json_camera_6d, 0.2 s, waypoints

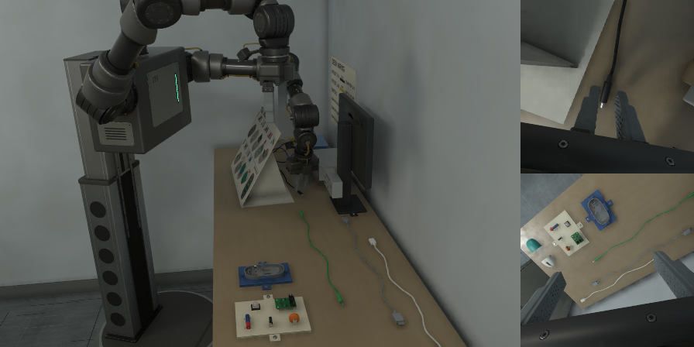R 40 -150 1201, 4 93 37, 28 -36 89, 110. L 149 47 1840, -3 84 54, 94 -16 30, 20. Base. Camera 755, -4 -93 -37
{"right": {"position": [0.040, -0.150, 1.201], "rotation": [-0.960, -0.062, 0.272, 0.275, -0.362, 0.890], "gripper": 0.110}, "left": {"position": [0.149, 0.047, 1.840], "rotation": [-0.336, -0.516, 0.788, 0.941, -0.156, 0.299], "gripper": 0.020}, "base": [0.000, 0.000, 0.000]}

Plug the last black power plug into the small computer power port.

{"right": {"position": [0.039, -0.150, 1.201], "rotation": [-0.960, -0.062, 0.272, 0.276, -0.363, 0.890], "gripper": 0.110}, "left": {"position": [0.148, 0.061, 1.849], "rotation": [-0.336, -0.514, 0.789, 0.941, -0.159, 0.298], "gripper": 0.020}, "base": [0.000, 0.000, -0.001]}
